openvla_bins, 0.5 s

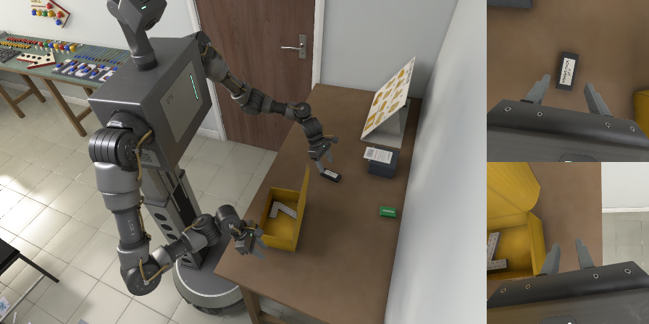R 69 325 1117, 58 66 48, -25 70 -67, 30. L 383 14 1423, 43 78 46, -63 62 -47, 66. Base. Camera 1944, -13 -67 -73

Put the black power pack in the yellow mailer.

128 128 128 128 128 128 70 147 162 148 127 126 126 152 128 128 128
